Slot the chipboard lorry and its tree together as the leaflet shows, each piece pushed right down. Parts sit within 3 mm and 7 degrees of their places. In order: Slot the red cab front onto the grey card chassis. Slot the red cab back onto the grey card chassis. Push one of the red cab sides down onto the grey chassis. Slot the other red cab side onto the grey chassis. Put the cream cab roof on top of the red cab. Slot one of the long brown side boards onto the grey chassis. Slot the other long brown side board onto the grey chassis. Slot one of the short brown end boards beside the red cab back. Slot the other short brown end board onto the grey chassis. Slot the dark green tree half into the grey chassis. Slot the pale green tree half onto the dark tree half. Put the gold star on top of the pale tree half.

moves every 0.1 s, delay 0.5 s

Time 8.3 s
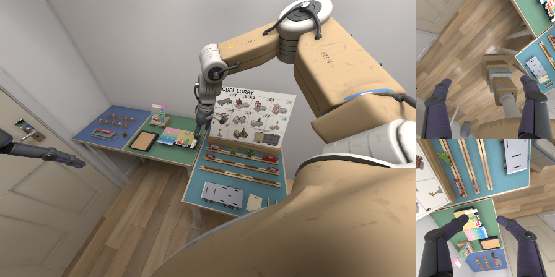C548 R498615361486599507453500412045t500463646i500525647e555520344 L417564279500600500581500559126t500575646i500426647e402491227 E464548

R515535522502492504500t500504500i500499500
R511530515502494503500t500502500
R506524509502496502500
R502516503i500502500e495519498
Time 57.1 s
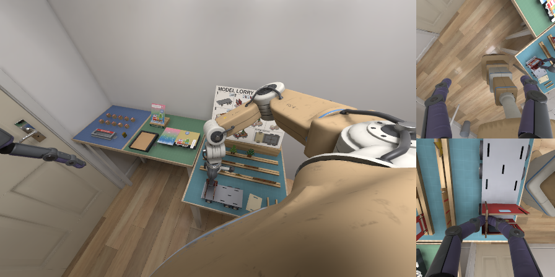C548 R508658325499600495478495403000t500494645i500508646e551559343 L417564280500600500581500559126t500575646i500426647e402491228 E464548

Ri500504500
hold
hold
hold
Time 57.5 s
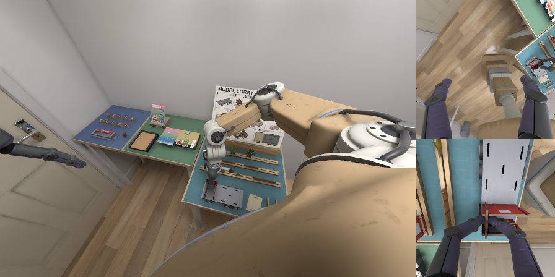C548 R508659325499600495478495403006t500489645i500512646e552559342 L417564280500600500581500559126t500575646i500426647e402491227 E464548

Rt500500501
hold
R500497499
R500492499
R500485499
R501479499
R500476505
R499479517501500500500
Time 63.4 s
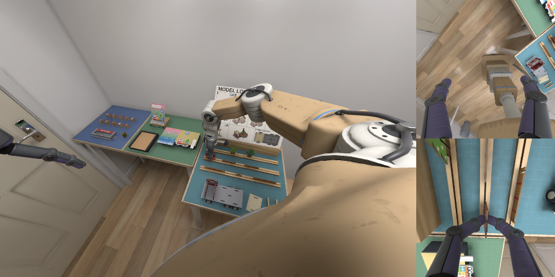C548 R507661366500600500476500403000t500494646i500508647e543559341 L417564279500600500581500559126t500575646i500426647e402491227 E464548

R498475447
R497477447
R498481444498499499500e483489500
R498487445e475486499
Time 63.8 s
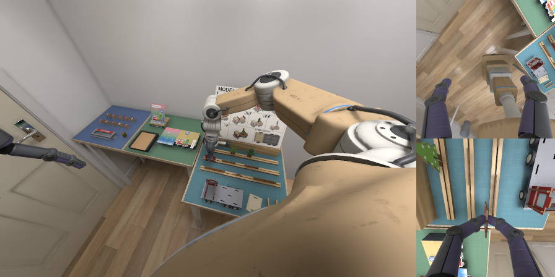C548 R506650353499600501476500403000t500494646i500508646e551551344 L417564279500600500581500559126t500575646i500426647e402491227 E464548

R498493448e471490497
R499500456498500500500e475499495
R500507467
R500511479
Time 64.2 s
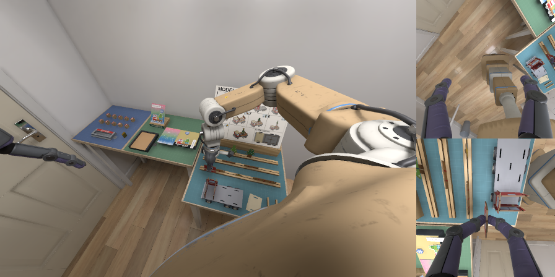C548 R505640331499600500477500403000t500494646i500508646e552548345 L417564280500600500581500559126t500575646i500426647e402491227 E464548

R500511490
R500507498
R501502499
R501499499
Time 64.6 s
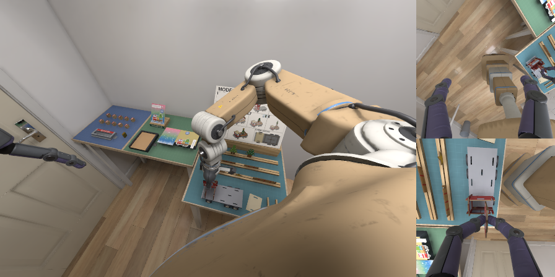C548 R505639312499600499477498403000t500494646i500508646e542545344 L417565280500600500581500559126t500575646i500426647e403491228 E464548

hold
hold
hold
hold
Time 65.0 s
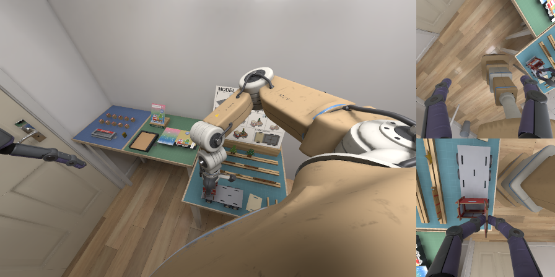C548 R505643308499600498477498403000t500494646i500508646e539549343 L417565280500600500581500559126t500575646i500426647e402491228 E464548

hold
hold
R501499499
hold
hold
R500499499
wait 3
R501499500499499500500
R501501501498499501500
R500503501498500501500
R500504500
R501504499
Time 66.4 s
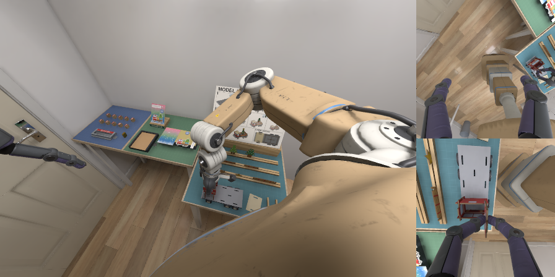C548 R505643309499600498477498403000t500494646i500508646e539549343 L417565280500600500581500559126t500575646i500426647e402491228 E464548

R501505498
R500505498
R500504499
R500504499
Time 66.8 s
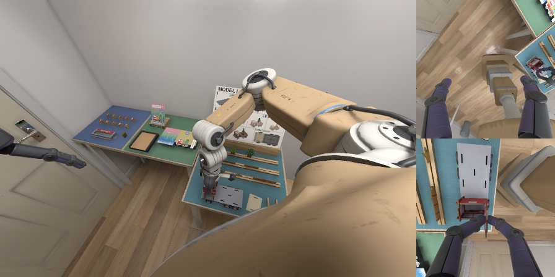C548 R505645309498600495478495403000t500494646i500508646e541550343 L417565280500600500581500559126t500575646i500426647e402491227 E464548

R501505499
R501505499
R501505499
R500504499
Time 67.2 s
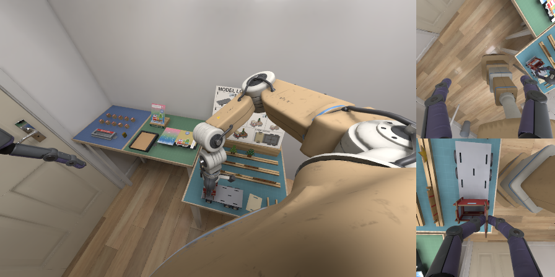C548 R505647309499600495478495403000t500494646i500508646e541552343 L417565280500600500581500559126t500575646i500426647e402491228 E464548

R500504499
R500503499
R500503499
R500503499
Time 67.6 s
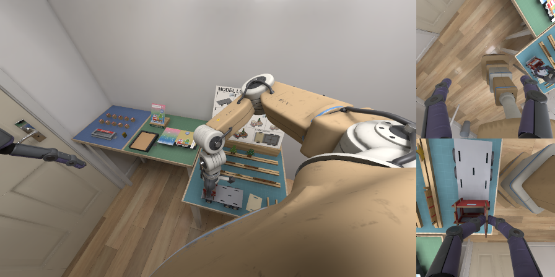C548 R505650309499600495478495403000t500494646i500508646e542554342 L417565280500600500581500559126t500575646i500426647e402491228 E464548

R501504499
R501504499
R500505499
R500505499
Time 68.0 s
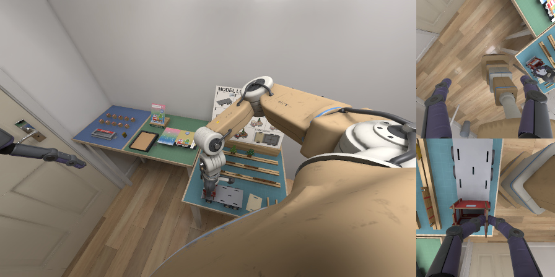C548 R505651309498600495478495403000t500494646i500508646e542555342 L417565280500600500581500559126t500575646i500426647e402491228 E464548

R501505499
R501504499
R501504499
R500504499
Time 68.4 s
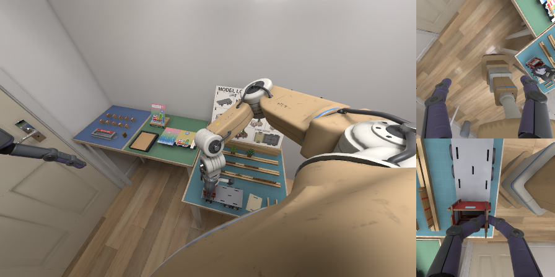C548 R505654309498600495478495403000t500494646i500508646e542556342 L417565280500600500581500559126t500575646i500426647e402491228 E464548

R500504499
R500503499
R501501499
R501501499
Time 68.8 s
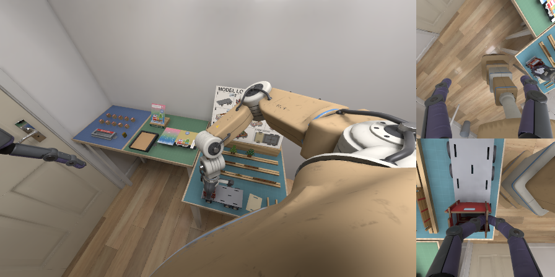C548 R505656309498600495478495403000t500494646i500508646e542558341 L417565280500600500581500559126t500575646i500426647e402491228 E464548

hold
R500500499
R500501499
hold
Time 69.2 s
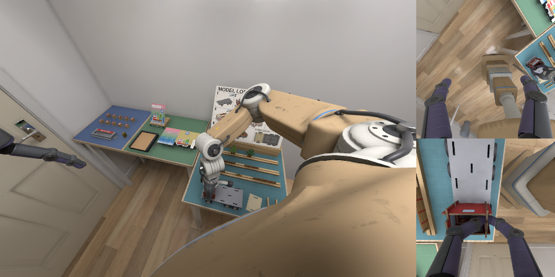C548 R505658309499600495478495403000t500494646i500508646e542560341 L417565280500600500581500559126t500575646i500426647e402491228 E464548

R500499499
hold
hold
R501499499
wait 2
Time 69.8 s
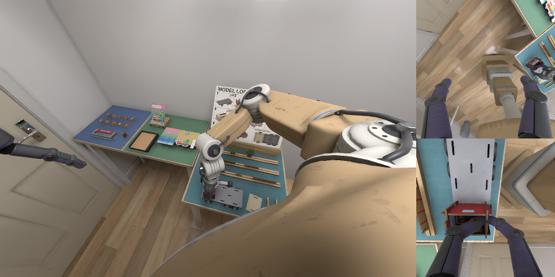C548 R505659309498600495478495403000t500494646i500508646e542560341 L417565280500600500581500559126t500575646i500426647e402491228 E464548

Rt500511495i500483491
Rt500505498i500492497
Rt500499500i500501500
Rt500497500i500502500
Rt500496500i500504500
Rt500486500i500512500
Rt500476500i500524500
Rt500470500i500532500
Rt500472500i500528500
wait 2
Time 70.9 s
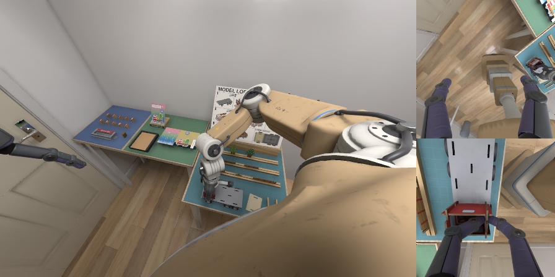C548 R505659309498600495478495403005t500490646i500511647e542560341 L417565280500600500581500559126t500575646i500426647e402491228 E464548

hold
hold
hold
hold
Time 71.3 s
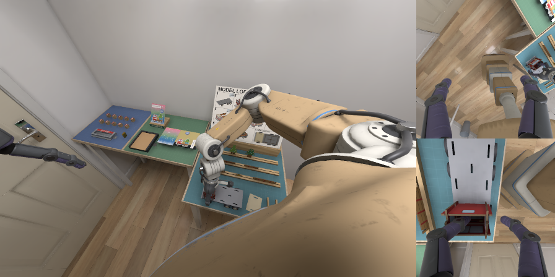C548 R505659309498600495478495403072t500455647i500544647e542560341 L417565280500600500581500559126t500575646i500426647e402491228 E464548

hold
hold
R500495499
R500490499
R501482499
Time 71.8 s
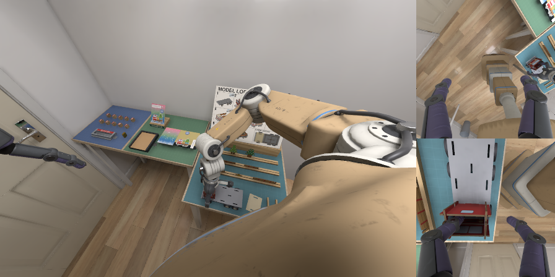C548 R505659309498600495478495403081t500451646i500548647e542560341 L417565280500600500581500559126t500575646i500426647e402491228 E464548

R502476499
R512479498500501500500
R527490495500503500500
R540503494501505499500
R550513494501505499500
R553517494501505499500
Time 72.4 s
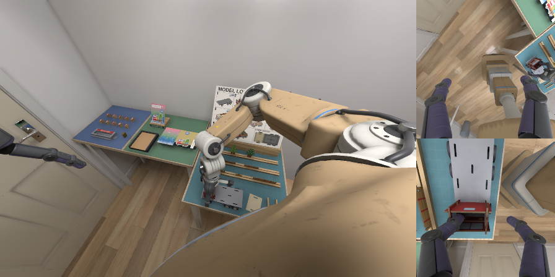C548 R505654309498600495478495403081t500451646i500548647e542556342 L417565280500600500581500559126t500575646i500426647e402491228 E464548

R554519494502506499500
R553519493502506499500e551509492
R553519493501506499500e555505487
R549518494501505500500e554501484
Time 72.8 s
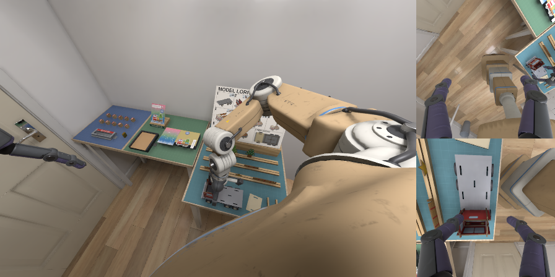C548 R515651308498600496474496403081t500451646i500548647e550556343 L417565280500600500581500559126t500575646i500426647e402491228 E464548

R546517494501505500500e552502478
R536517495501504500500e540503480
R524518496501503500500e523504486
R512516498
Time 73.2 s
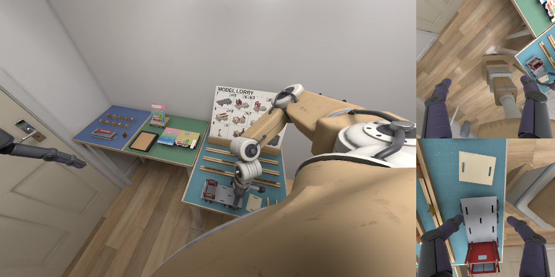C548 R537659306499600498466498406081t500450646i500548647e570561341 L417564280500600500581500559126t500575646i500426647e402491227 E464548

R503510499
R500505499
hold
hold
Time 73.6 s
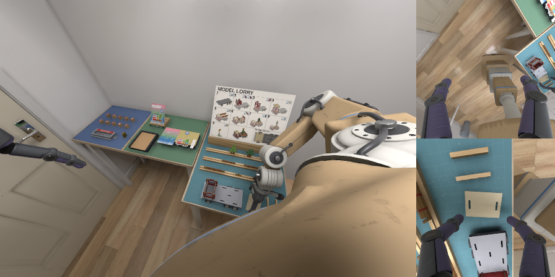C548 R555667304500600499460499409081t500450646i500548647e591562334 L417564280500600500581500559126t500575646i500426647e402491228 E464548

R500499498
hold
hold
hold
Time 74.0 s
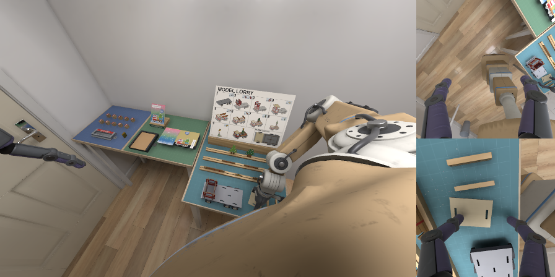C548 R559673304500600500458500409081t500450646i500548647e593564332 L416565280500600500581500559126t500575646i500426647e402492228 E464548

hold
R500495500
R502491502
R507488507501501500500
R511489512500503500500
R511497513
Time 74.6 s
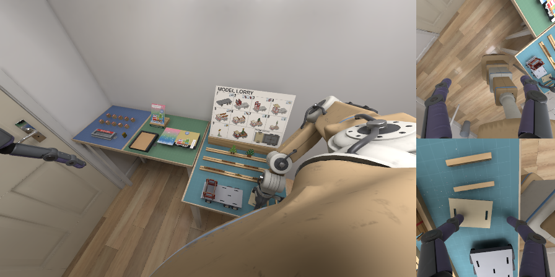C548 R559673304500600500458500409081t500450646i500548647e593564332 L417565280500600500581500559126t500575646i500426647e402491228 E464548

R508507509
R504509505501501500500
R501507501
hold
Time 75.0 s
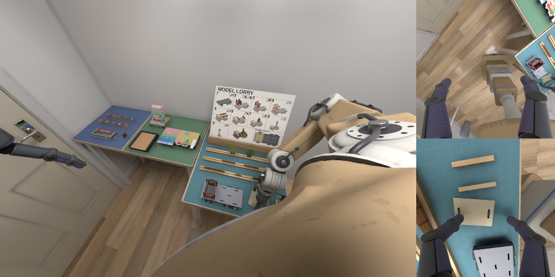C548 R561669307500600500457500409081t500450646i500548647e597560331 L417565280500600500581500559126t500575646i500426647e402491228 E464548

hold
hold
hold
hold
